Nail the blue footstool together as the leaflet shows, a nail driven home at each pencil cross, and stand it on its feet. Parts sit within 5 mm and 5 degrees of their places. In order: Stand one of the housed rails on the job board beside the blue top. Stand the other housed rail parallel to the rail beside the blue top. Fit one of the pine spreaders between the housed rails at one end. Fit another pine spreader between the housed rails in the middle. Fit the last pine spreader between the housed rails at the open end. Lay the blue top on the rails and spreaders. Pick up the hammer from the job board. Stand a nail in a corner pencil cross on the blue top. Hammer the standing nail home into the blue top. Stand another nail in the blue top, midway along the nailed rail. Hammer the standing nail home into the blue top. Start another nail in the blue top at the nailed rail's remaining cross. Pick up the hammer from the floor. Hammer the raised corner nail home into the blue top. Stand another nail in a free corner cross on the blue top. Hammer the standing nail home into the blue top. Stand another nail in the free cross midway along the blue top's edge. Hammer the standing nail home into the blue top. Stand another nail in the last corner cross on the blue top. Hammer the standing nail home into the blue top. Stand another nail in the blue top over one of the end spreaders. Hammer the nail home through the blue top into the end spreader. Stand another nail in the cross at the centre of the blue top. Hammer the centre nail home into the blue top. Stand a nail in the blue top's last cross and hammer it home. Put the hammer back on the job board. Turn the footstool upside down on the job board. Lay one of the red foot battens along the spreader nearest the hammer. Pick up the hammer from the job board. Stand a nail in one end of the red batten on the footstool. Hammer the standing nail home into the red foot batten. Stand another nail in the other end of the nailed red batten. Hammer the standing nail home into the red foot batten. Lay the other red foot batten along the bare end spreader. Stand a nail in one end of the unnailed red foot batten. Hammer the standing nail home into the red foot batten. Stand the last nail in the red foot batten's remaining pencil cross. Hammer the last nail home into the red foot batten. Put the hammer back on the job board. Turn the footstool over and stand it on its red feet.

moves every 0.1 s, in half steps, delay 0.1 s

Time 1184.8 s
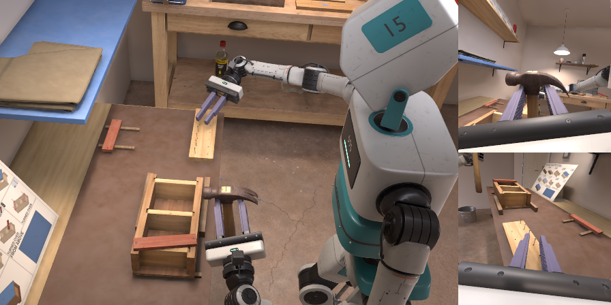C542 R494769589450534421415500553024e588730601 L513719458487474596596473505041e590763376

hold
hold
L502498499501500502500
L502498499500502494500
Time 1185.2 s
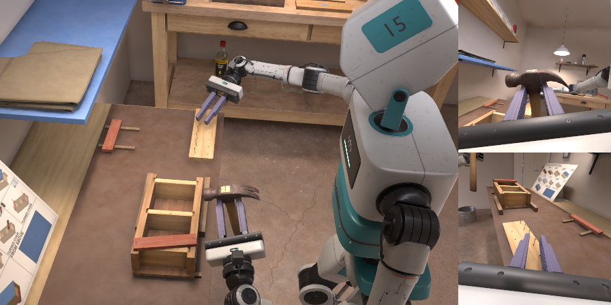C542 R494769589450534421415500553024e588730601 L513719458487474596596473505033e590763377

L498502501498506453500
L498508501496512409500
L500512500497516390500e495434418
L501514502495516386500
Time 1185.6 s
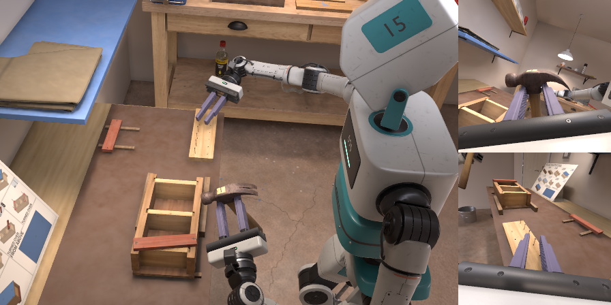C542 R494769589450534420415500553024e588730601 L513720458484483597574433501033e590754365

L501518502493516387500
L504518499496514394500
L501512497498508434500
L500502500499502477500
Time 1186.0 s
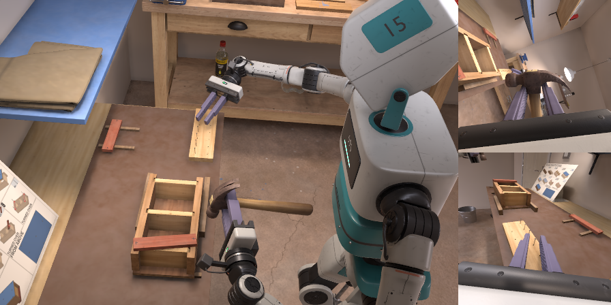C542 R494769589450534421415500553024e588730601 L513724458487499599503400499033e585741354

L500498500
hold
hold
hold
L501496502
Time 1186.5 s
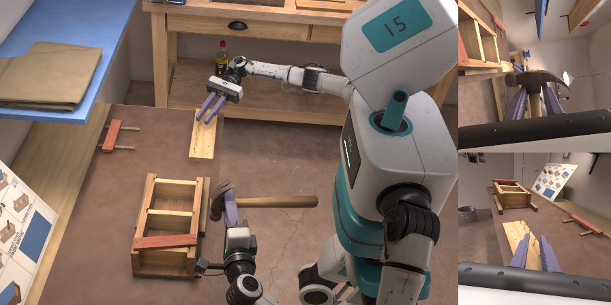C542 R494769589450534421415500553024e588730601 L513725458487500599500400500033e585741354

L501494502
hold
hold
hold
L502490499496498547500e502512508
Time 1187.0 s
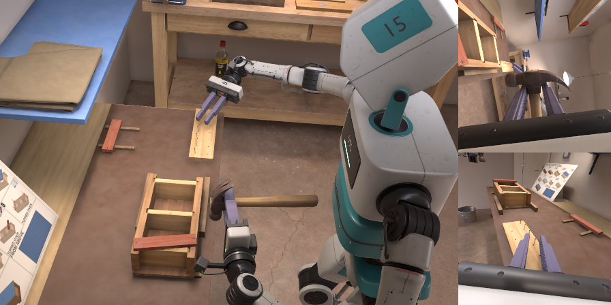C542 R494769589450534421415500553024e588730601 L513724458487500599500400500033e585741354

L502482499490498595500e503530522
L500482500490498612500e502542533
L500486500490498612500e499544538
L501490502490498612500e500542540
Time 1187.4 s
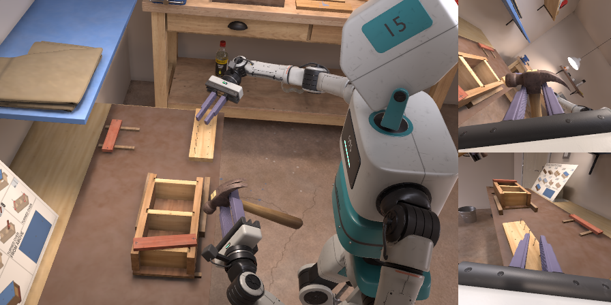C542 R494769589450534421415500553024e588730601 L513722458487498599562422506032e585749360

L501490502491498604500
L500492500495498564500
L500496500498498521510
L503498501501500502508
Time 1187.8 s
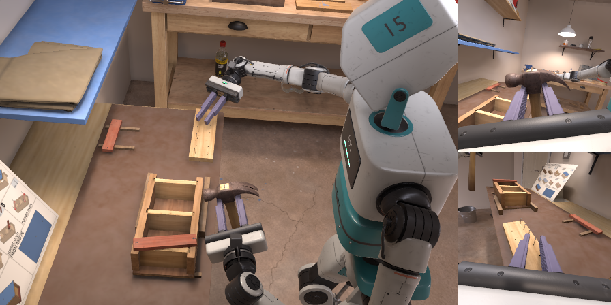C542 R494769589450534421415500553024e588730601 L513720458488496599596472511032e585754366

L500498500500500500500
hold
L500496500502500499460
L503498501502500499460
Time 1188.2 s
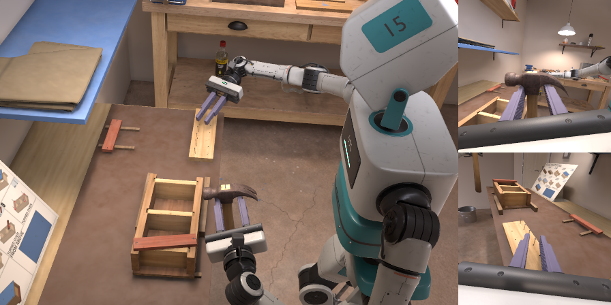C542 R494769589450534421415500553024e588730601 L513720458487496599596473511036e585754366

hold
hold
L500498500502500493500
L500500500504502453500
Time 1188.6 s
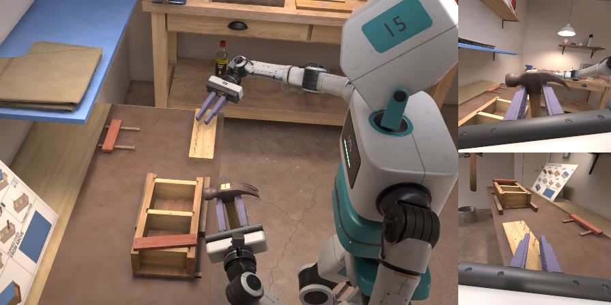C542 R494769589450534421415500553024e588730601 L513720458487496599595472511033e585754366

L500504500509502409500
L500506500512502391500e501458458
L502508499511502389500
L499510498510502388500
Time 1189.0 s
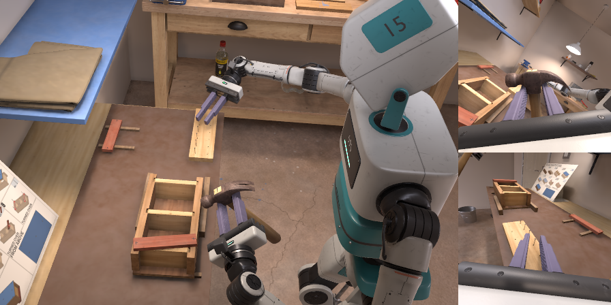C542 R494769589450534421415500553024e588730601 L513722458487498599557418506033e585745358

L502512499511502396500
L500508500507502437500
L500502500503502478500
hold
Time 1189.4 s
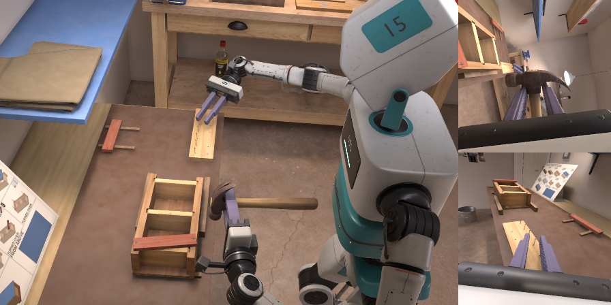C542 R494769589450534421415500553024e588730601 L513724458488500599500400500033e585741354

hold
R496514493500502500493
R489528487500502500491
R486528483
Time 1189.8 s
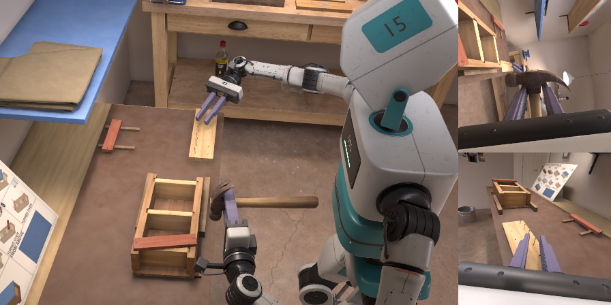C542 R493771588449534421416500554024e588731600 L513724458488500599500400500033e585741354

R487518485
R493508490
hold
hold
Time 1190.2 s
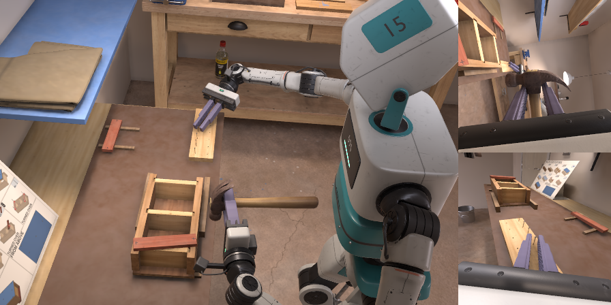C542 R491775585449534421416500554015e586733599 L513724458488500599500400500033e585741354

R502500499500500500485
hold
hold
hold
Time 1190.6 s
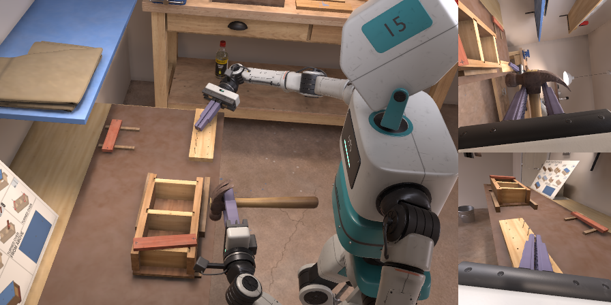C542 R491775585449534421416500554003e586733599 L513724458488500599500400500033e585741354

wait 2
L488498487500502500500
L471498474500506500500
L454498462500510500500
L448500456500510500500e453492517
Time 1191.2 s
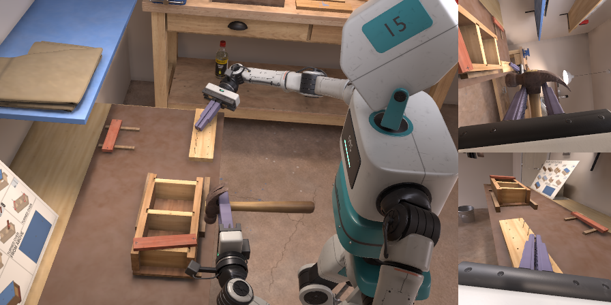C542 R491775585449534421416500554003e586733599 L507725453492500600500400500033e580741357

R501496502 L453500458500508500500
R503490501 L465500469500506500500
R503474501 L481498485
R501458497
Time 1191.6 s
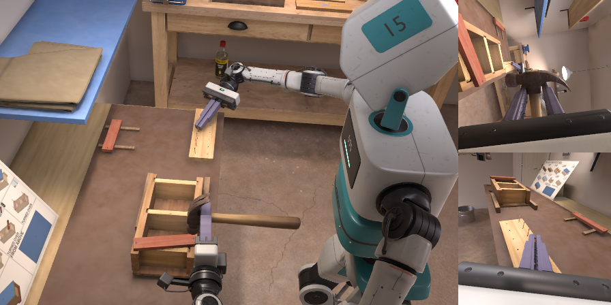C542 R491772585449534421416500554003e588732600 L499725446498500600500400500033e572740360

R500444481
R499434463
R500426446
R499422437
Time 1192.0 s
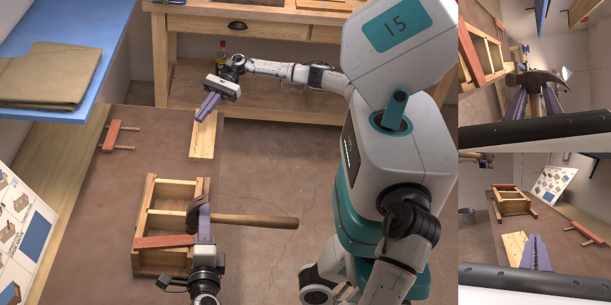C542 R491758578449535421416500554003e595727605 L499725446497500600500400500033e572740360

R498434427
R499450416 L500498500
R498474406
R500492399
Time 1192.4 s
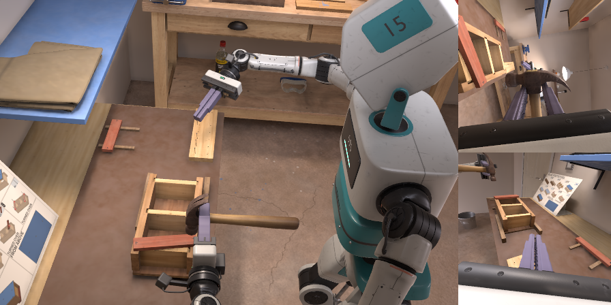C542 R490748560449535421416500554003e599723607 L499725446497500600500400500033e572740360

R499500398
R498502396
R498500396
R500500395
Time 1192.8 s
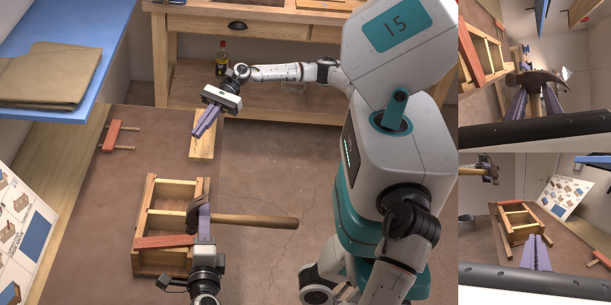C542 R490748537449534421416500554003e598726606 L499725446497500600500400500033e572740360

R500500395
R498500396
R498500396
R498500396
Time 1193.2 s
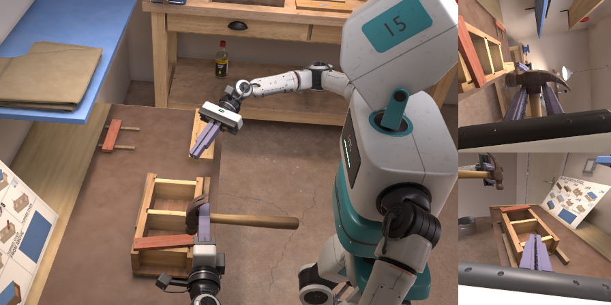C542 R489748514449534421416500554003e590729602 L499725446497500600500400500033e572740360

R498500396
R499502398
R499502398
R498500396
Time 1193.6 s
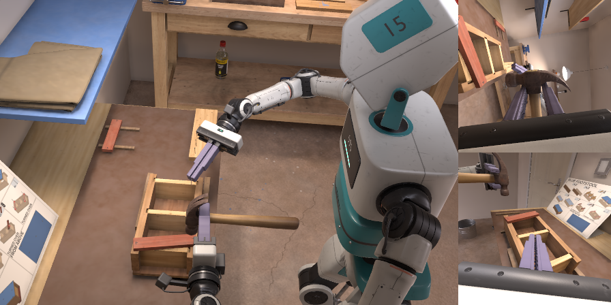C542 R489748491450534421416500554003e578733595 L499725446497500600500400500033e572740360

R498500396
R498500396
R499500398
R499500404
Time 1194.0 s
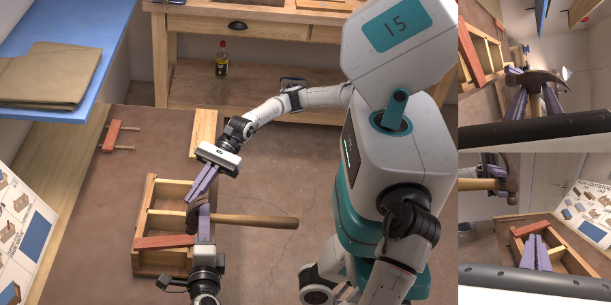C542 R489748467450534421416500554003e567740580 L499725446497500600500400500033e572740360

R500502420
R500500439
R500500466
hold
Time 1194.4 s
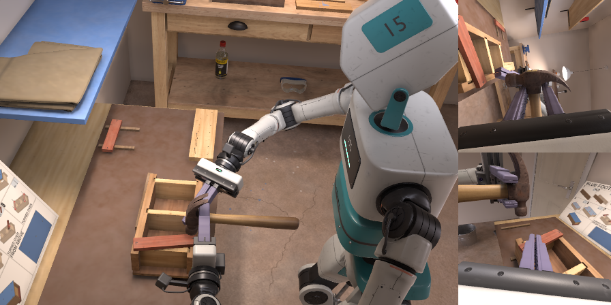C542 R488748454449534421416500554003e562745568 L499725446497500600500400500033e572740360

hold
hold
R506498519
R512498538
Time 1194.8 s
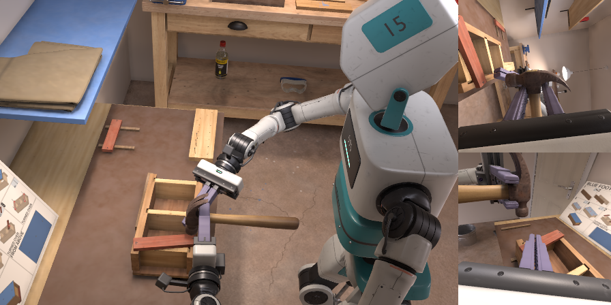C542 R489748455449534421416500554003e563745569 L499725446497500600500400500033e572740360

R518498557
R520496571 L501500504
R522494577500500500500e539470571 L497510524502498499500
R523496572e538466568 L494522548501496497500
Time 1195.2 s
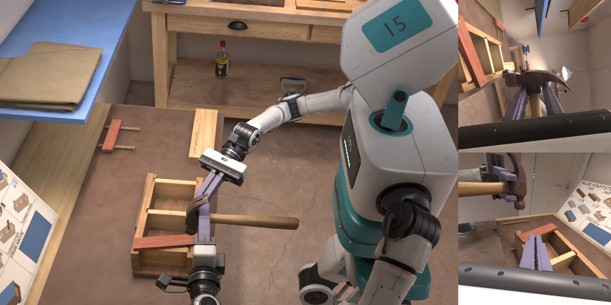C542 R493748470449534421416500554003e570741583 L499726448497500600500400500033e572741360

R519496559 L493534571503494495500
R514498544 L492542580504492492500
R508498525 L495544564505494494500
L498544539501496497500
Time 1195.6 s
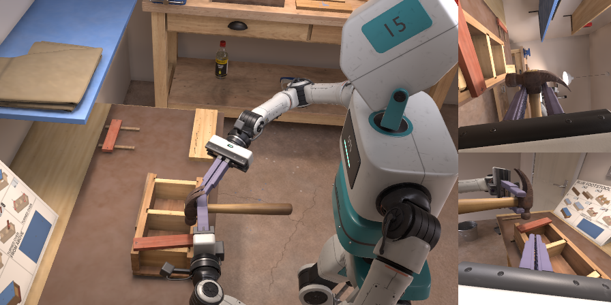C542 R496747480449534421416500554003e576736591 L497735463492498600495400497033e571748367

L497550516
L499550503
L500538494
R500500500 L500520487e507500496
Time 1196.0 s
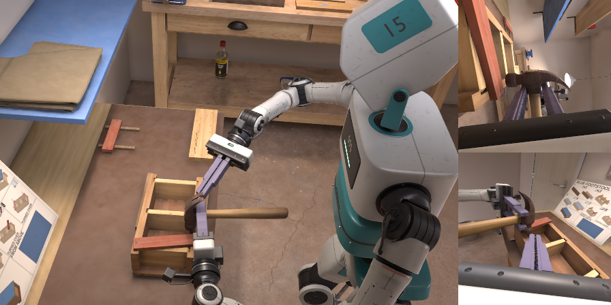C542 R496747480449534421416500554003e576736591 L497745465491498600495400497033e573752370

L500508481e505494490
L499500477e505494490
L498496475e505494490
L500496475
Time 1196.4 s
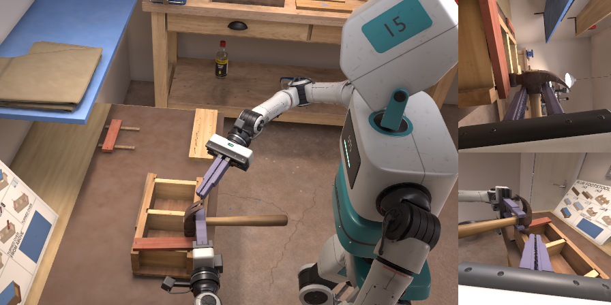C542 R496747480449534421416500554003e576736591 L497747460491498600495400498033e574750368

L498496475
L498496480
L492496496
L482498510
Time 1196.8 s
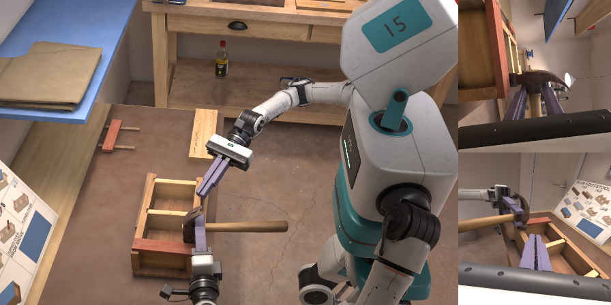C542 R496747480449534421416500554003e576736591 L496746456491498600495400498033e574750367

L460498519
L440498517
L429498514
L425498509
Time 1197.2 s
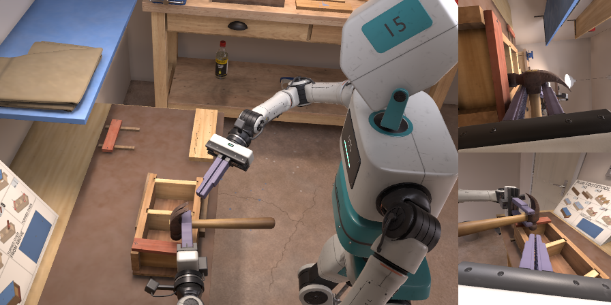C542 R496747480449534421416500554003e576736591 L484747460492498600495400497033e563749376

L428496506500498500500
L432498503
L439498500
L450498501
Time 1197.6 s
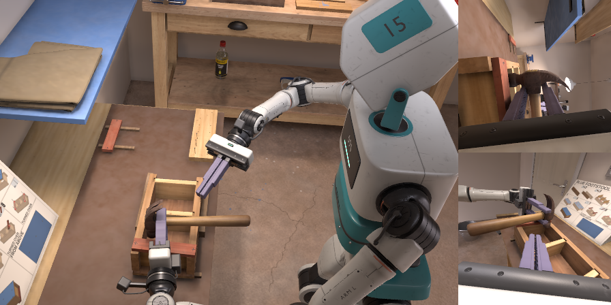C542 R496747480449534421416500554003e576736591 L469747460492498600495400497033e550742387

L471498501
hold
L500496500
hold
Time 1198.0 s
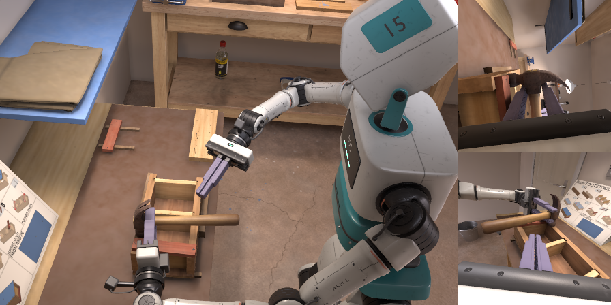C542 R496747480449534421416500554003e576736591 L466747461491498600495400498033e546740390

hold
L500496494
L500496487
L501496485
L502494487502498499500
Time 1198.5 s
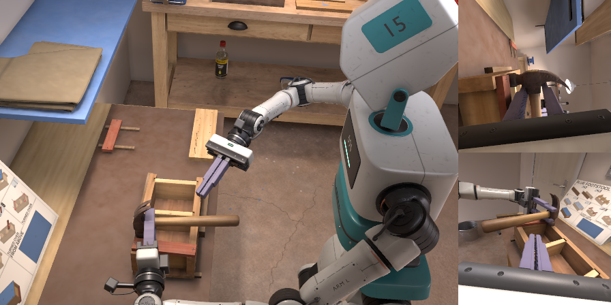C542 R496747480449534421416500554003e576736591 L466746459491498600495400498033e546739389

L503492497
L505486509
L510470512e507500483
L516458505e512498471
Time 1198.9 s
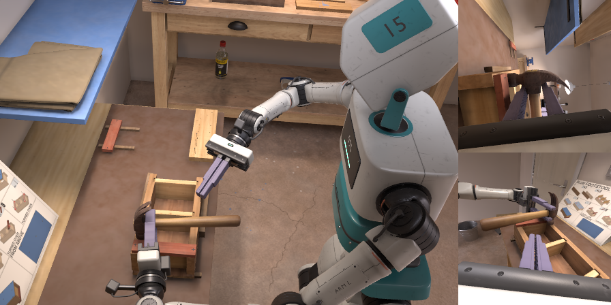C542 R496747480449534421416500554003e576736591 L466745459490498599495400497033e548740386

L521456500
L518462498
L511476501
hold
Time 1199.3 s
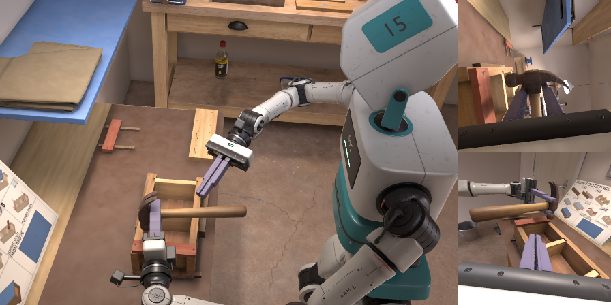C542 R496747480449534421416500554003e576736591 L470736459490498599495400497033e551740381

L500496500
hold
hold
hold
R500502479 L520490491500502500500
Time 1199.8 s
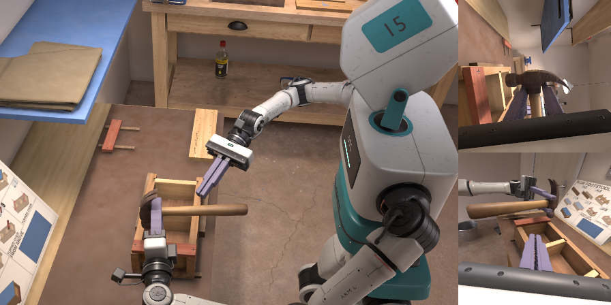C542 R496747480449534421416500554003e576736591 L470736459490498599495400497033e551740382

R496502455 L544482480499504503500
R495504432 L566474469499506504500
R494504422 L579468464499508504500
R494504428 L585464463499508504500
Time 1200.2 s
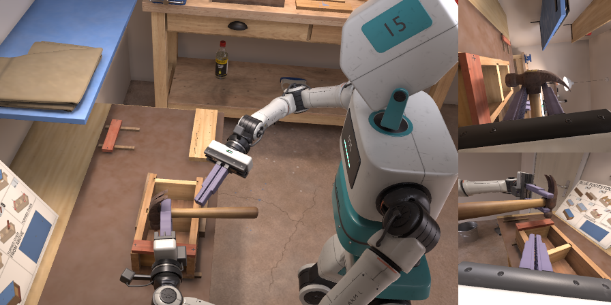C542 R495748468449534421416500554003e570743580 L480732455493499600497400498033e560742371

R497502444 L585466463499508504500e556490438
R499502471 L572472469499506504500
R501500491 L553478477499506503500
L528486489
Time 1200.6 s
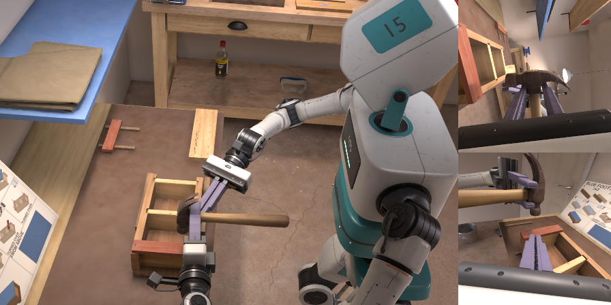C542 R494748459449534421416500554003e567746573 L497726447497500600500400500033e571740360

L510494497
hold
hold
R498500482500500500505
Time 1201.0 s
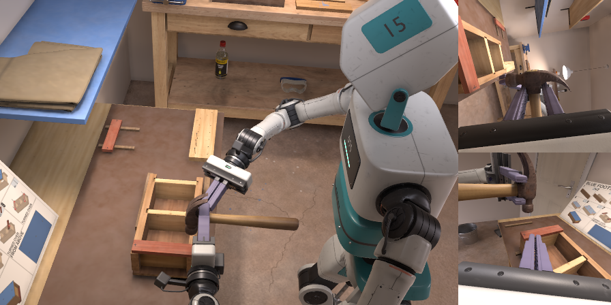C542 R494748459449534421416500554003e567746573 L499725446498500600500400500033e571740360

R496502459
R494504443e478510450
R495504439
R496504447
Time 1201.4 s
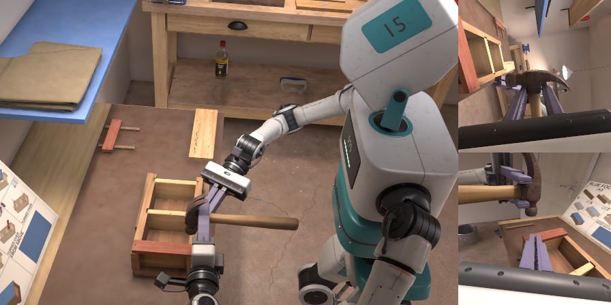C542 R493749449449534421416500554003e563748564 L499725446498500600500400500033e571739360

R496506461
R498506480
R502506493
R503504501
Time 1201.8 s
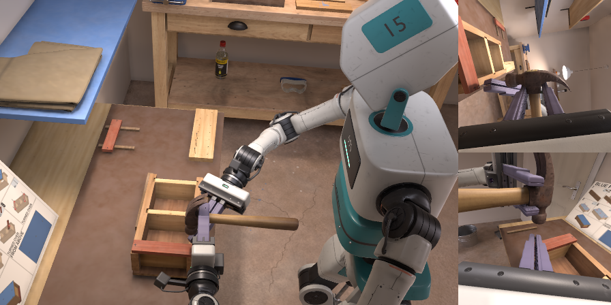C542 R493750442449534421416500554003e562750558 L499725446498500600500400500033e571739360

R503506503
R501510502
R501514502
R501518502502500499500
